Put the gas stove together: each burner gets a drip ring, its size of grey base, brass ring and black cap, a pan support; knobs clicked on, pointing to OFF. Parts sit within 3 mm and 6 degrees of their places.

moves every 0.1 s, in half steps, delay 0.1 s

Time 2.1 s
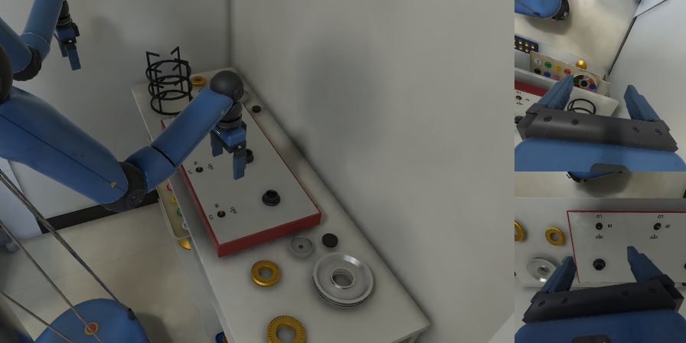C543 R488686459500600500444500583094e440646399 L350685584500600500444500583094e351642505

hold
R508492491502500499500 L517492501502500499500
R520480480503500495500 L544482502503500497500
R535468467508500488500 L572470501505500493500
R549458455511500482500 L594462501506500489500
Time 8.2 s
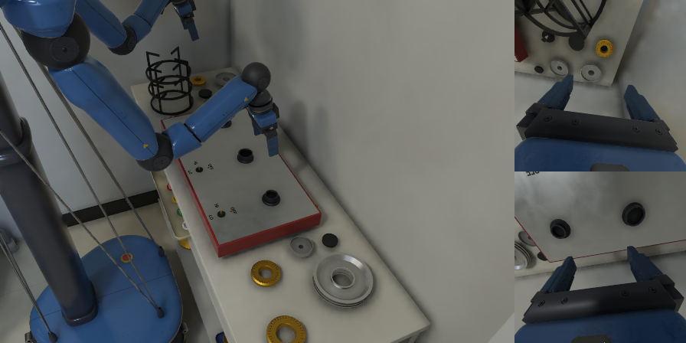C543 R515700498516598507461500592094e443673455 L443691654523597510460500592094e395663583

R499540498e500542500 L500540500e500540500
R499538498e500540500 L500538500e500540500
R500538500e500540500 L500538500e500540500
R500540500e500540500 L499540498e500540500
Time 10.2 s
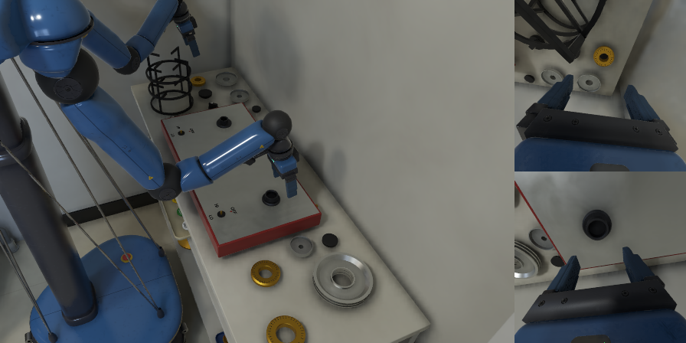C543 R531719472517598508460500592079e449691448 L444707654523597510460500592094e396681583

R553508415500500497500
R552510413500500497500
R553510412502500496500
R553512415
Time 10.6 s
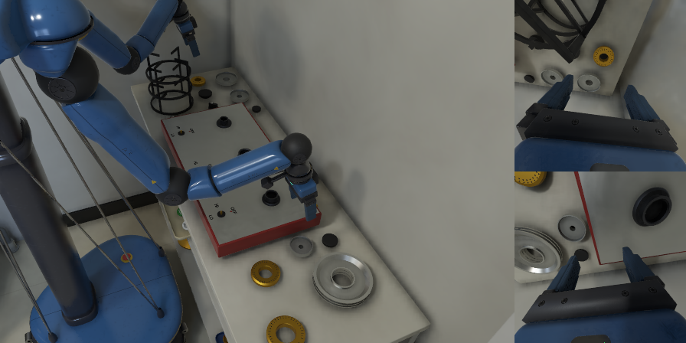C543 R544721450519598509460499592079e457688440 L444707654523597510460500592094e396681583

R553512415499500496500
R553514415
R553514415500502497500
R553512415
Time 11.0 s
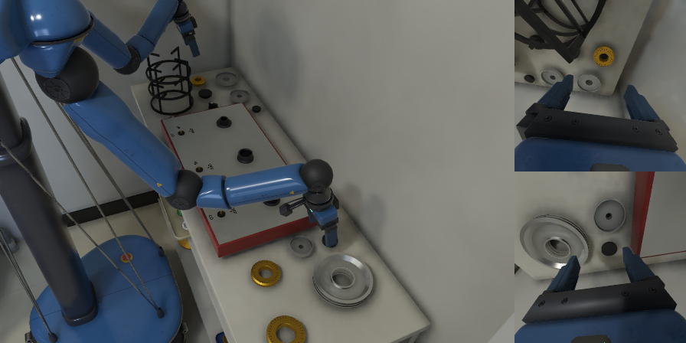C543 R554724434521597509460500592079e463684434 L444707654523597510460500592094e396681583

R553514415500500497500
R549520418
R537530439500500497500
R524538463
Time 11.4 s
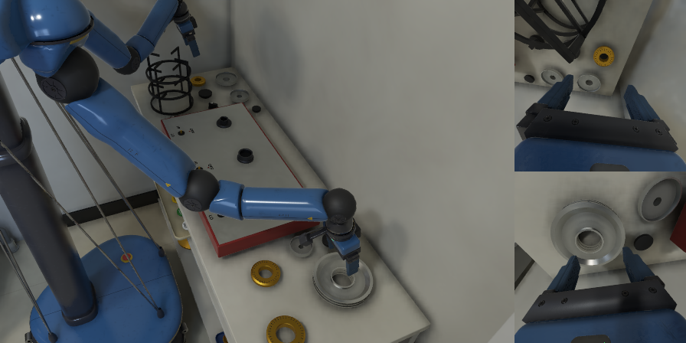C543 R565728415522597510460500592079e473675426 L444707654523597510460500592094e396681583

R511530482
R503514495
R500504500
hold
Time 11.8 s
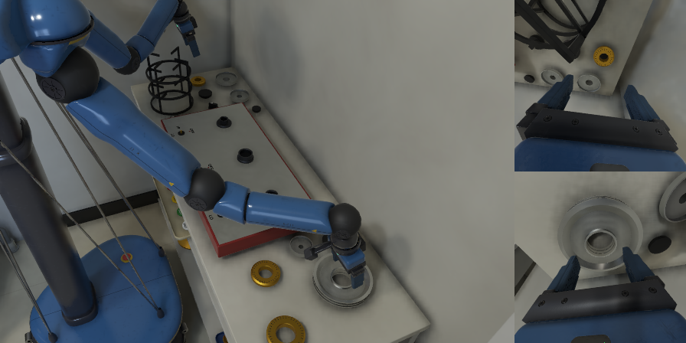C543 R568734412523597510460500592079e477672423 L444707654523597510460500592094e396681583

R500500500
hold
R500502500
R496512501
R493522504
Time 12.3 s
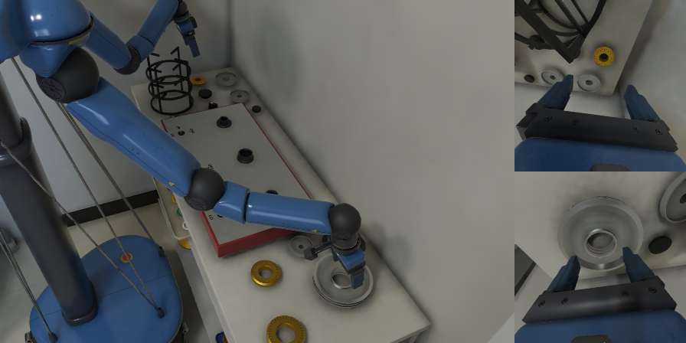C543 R568734412523597510460500592079e477672423 L444707654523597510460500592094e396681583

R493524504
R497522503
R500520500
R500514500
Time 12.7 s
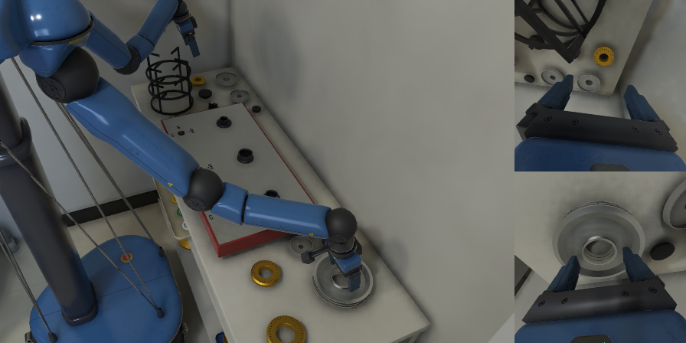C543 R567740412523597510460500592079e476672423 L443707654523597510460500592094e396681583

R500508500
hold
hold
R499500498500500500460
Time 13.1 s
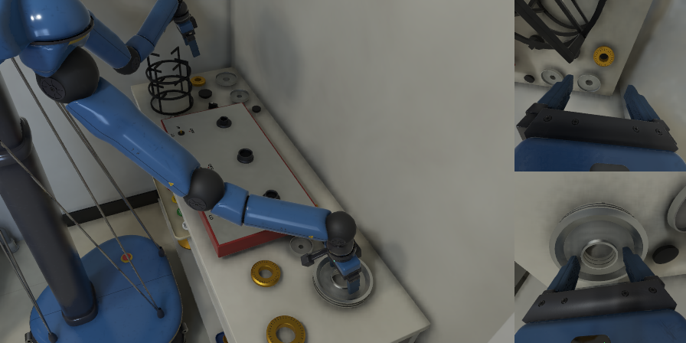C543 R567741412523597510460500592079e476672423 L443707654523597510460500592094e396681583

R499500498500500500460
R500500500500500500460
hold
R500500500500500500460
R500500500500500500490
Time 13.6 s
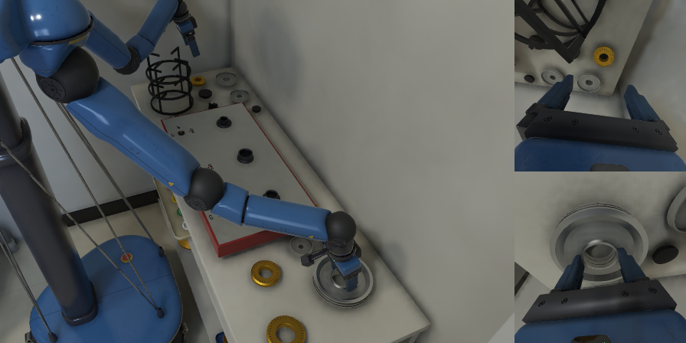C543 R567741412523597510460500592063e476672423 L443707654523597510460500592094e396681583

R500496500500500500490
R500476500500500500490
R495454504
R480448525
R462450548
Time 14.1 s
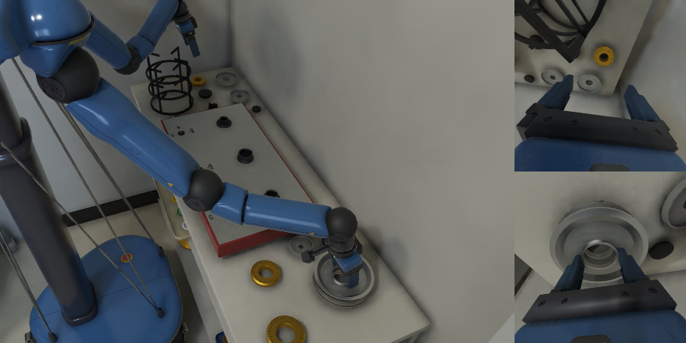C543 R567736413523597510460500592063e475673423 L444707654523597510460500592094e396681583

R449450563
R444450570
R442458577
R439464579
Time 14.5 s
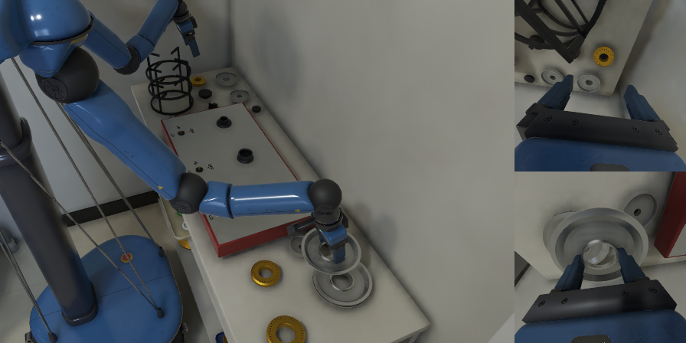C543 R555724427523597509460501592063e462684432 L443707654523597510460500592094e396681583

R437470581
R436476582
R437480583
R437484583
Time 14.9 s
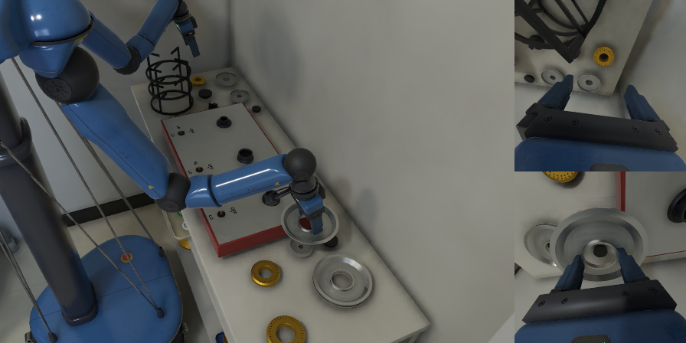C543 R543718443523597509460501592063e454689437 L444707654523597510460500592094e396681583

R434488583
R434490583
R439492579
R447498570
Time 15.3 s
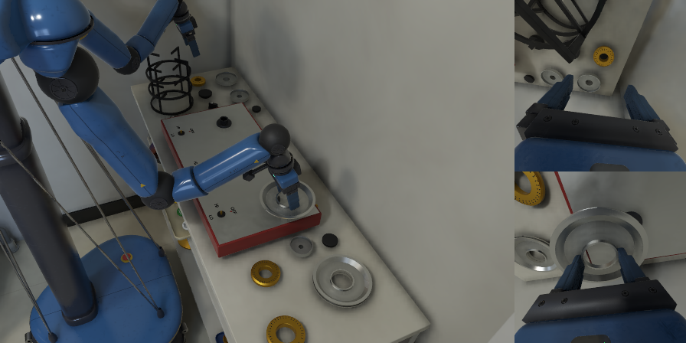C543 R529715461523597509460500592063e445693442 L444707654523597510460500592094e396681583

R466516543
R486530517
R497530505
R501518502
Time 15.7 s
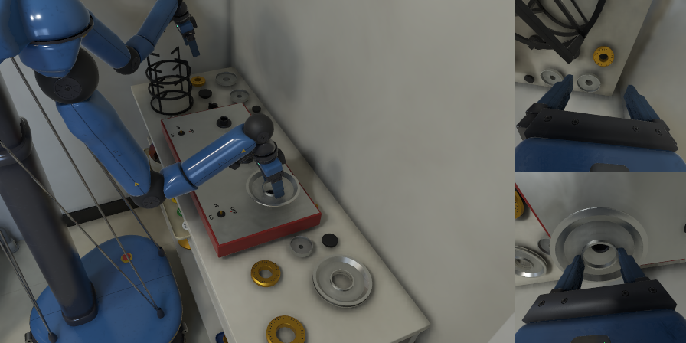C543 R521718471523597509460500592063e438695444 L443707654523597510460500592094e396681583

R500506500
hold
hold
hold
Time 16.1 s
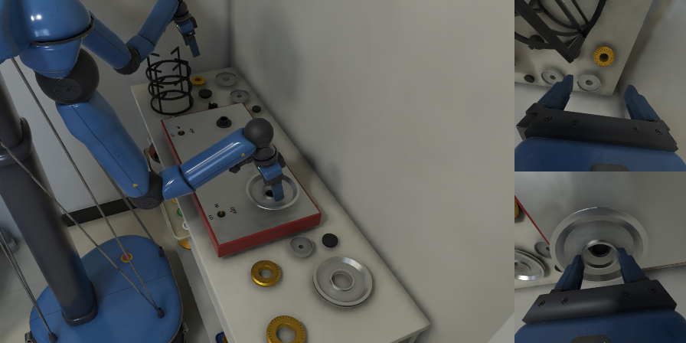C543 R521721471523597510460500592063e437695444 L444707654523597510460500592094e396681583

hold
R498518501
R498534501
R497534500
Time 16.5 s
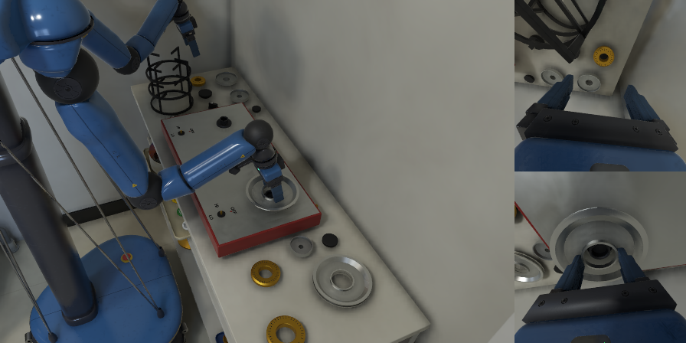C543 R521723472522597510460500592063e437695444 L444707654523597510460500592094e396681583

R498526501
R498516501
R500506500
R500502500
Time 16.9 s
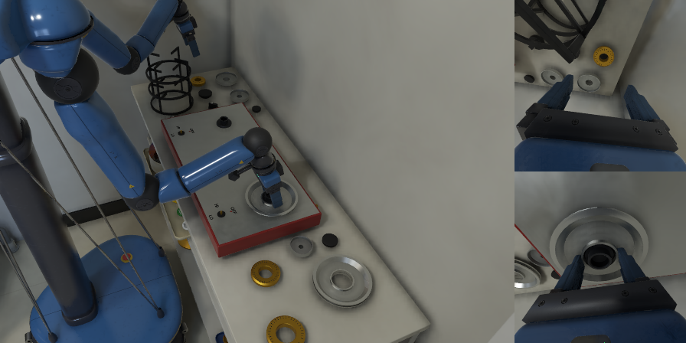C543 R520728472523597510460500592063e435696443 L444707654523597510460500592094e396681583

hold
hold
R499500498500500500512
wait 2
R500500500
hold
